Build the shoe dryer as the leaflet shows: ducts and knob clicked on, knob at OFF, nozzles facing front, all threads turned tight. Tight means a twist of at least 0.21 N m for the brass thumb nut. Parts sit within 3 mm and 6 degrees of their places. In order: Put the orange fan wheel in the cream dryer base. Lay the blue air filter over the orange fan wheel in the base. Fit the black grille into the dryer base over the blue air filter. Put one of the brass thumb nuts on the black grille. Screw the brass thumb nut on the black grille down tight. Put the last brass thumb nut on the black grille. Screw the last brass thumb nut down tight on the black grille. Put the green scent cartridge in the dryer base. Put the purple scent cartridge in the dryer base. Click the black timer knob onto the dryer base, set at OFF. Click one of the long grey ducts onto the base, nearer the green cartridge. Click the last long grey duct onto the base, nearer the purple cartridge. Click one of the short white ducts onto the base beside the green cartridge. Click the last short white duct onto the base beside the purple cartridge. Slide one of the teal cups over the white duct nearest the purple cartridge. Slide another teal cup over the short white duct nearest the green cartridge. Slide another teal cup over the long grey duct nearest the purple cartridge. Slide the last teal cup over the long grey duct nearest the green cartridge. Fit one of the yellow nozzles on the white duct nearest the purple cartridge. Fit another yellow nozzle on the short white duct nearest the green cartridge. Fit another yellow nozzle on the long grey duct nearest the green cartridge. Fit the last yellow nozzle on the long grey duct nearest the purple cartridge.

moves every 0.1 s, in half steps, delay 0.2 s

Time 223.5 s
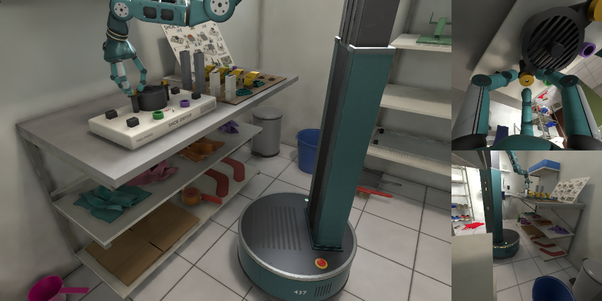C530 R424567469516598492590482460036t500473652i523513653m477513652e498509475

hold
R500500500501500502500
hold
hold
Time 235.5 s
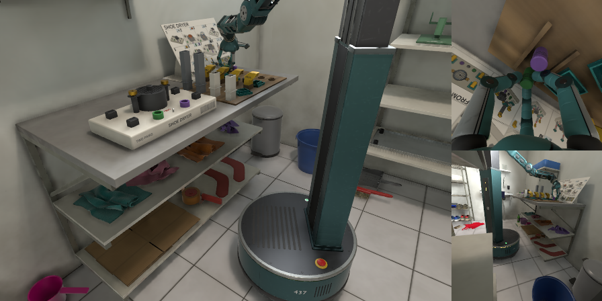C530 R502587630487597522450513414022t500482653i517510653m483510653e528518544

hold
hold
R500472500
R500442500
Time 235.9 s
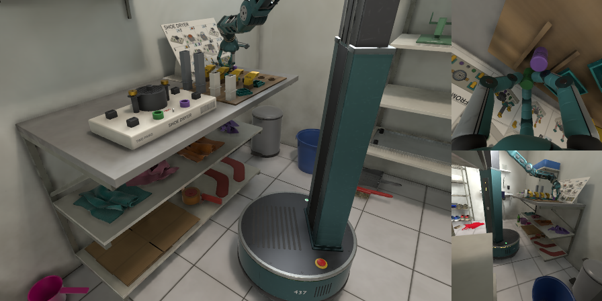C530 R502588630487597522450513414019t500483652i516509652m484509651e528518544

R500412500
R500392500
R500376500
R499368498
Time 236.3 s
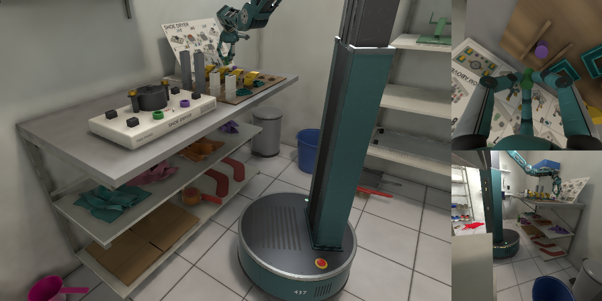C530 R502574630486596523450513414019t500483652i516509652m484509651e529520542

R498366494499498498500
R495368483499496498500
R490392449498492501500
R482424412498486501500
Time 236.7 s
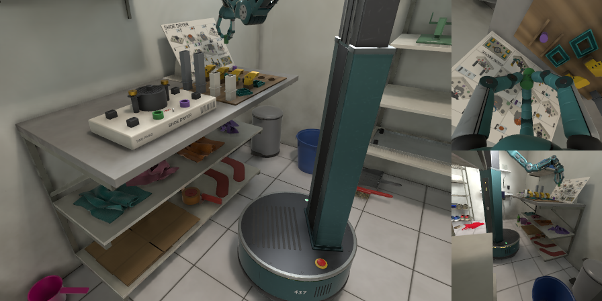C530 R502546629487596523451514414019t500483652i516509652m484509651e528517545

R478468384498480499500
R475498370499478498500
R474516366498478501500
R474520366498478501500
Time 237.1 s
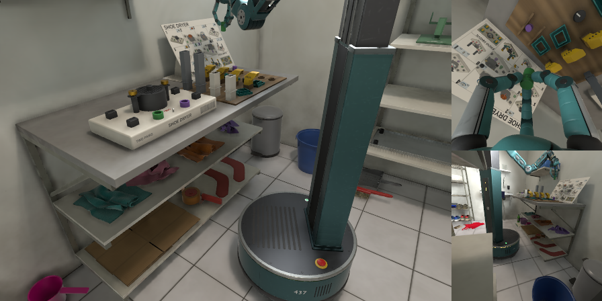C530 R498533610484596521461514409019t500483652i516509652m484509651e525521540

R474520368498478499500
R472520369498478499500
R470520369498478499500
R468520368498478499500
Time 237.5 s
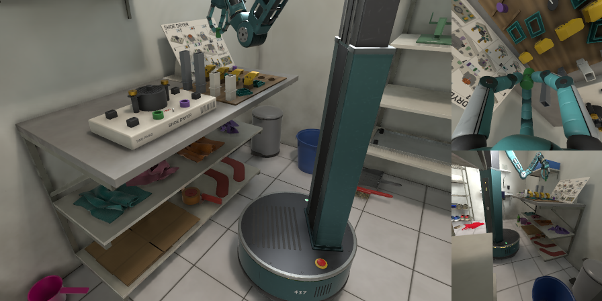C530 R493536581481596519476514404019t500483652i516509652m484509651e525534524

R464520369498478499500
R463520371498478501500
R461520372498478501500
R461520372498478501500
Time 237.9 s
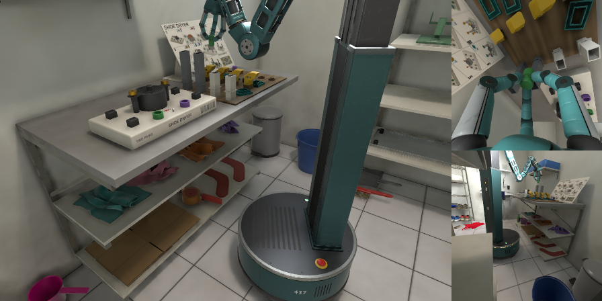C530 R485540553479596515492514401019t500483652i516509652m484509651e526541507

R457520373498476501500
R452520372498476501500
R450520373498476499500
R451520375499476498500
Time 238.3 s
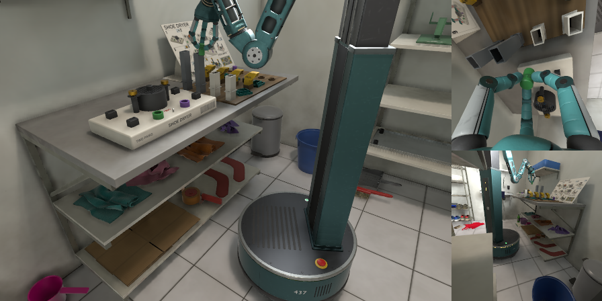C530 R477544526476596512508514401019t500483652i516509652m484509651e528545493

R451520375498478501500
R449520375498478501500
R446520378498476501500
R444520379498476501500i486490492m513491493
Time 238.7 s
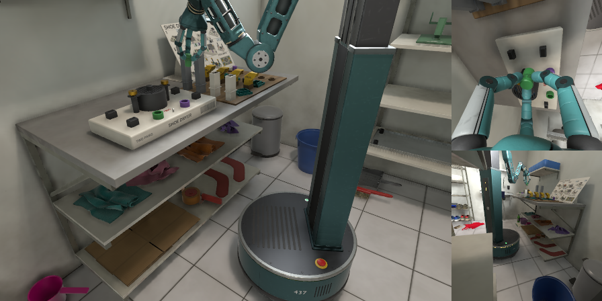C530 R466548499475597507524514404019t500483652i516509652m484509651e528546482

R441520377498476501500
R442522379498476501500
R447540390498478501500i486490492m514491493
R454558407498482501500i486490492m514491493
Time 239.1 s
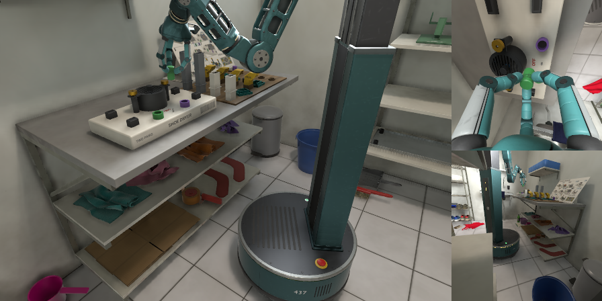C530 R455553473475597503541514410019t500483652i516509652m484509652e524544472

R470570438498488501500i486490491m514491492
R485570469i486490491m514491492
R493546491i486490491m514491492
R498516499i486490492m514491492
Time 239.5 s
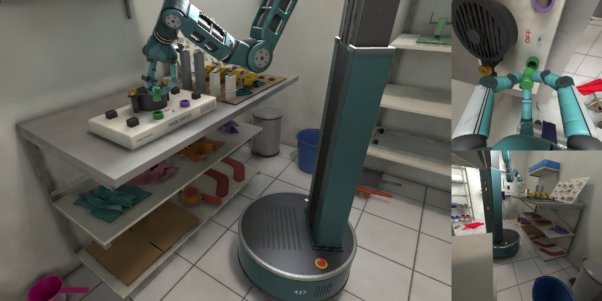C530 R447565456475597500551513415019t500483652i516509652m484509652e522542466

Ri486490492m514491492
Ri486490492m514491492
R500502500i486490491m514491492
R499512502498500494500i486490491m514491492
R497522503496500487500i486490491m514491492
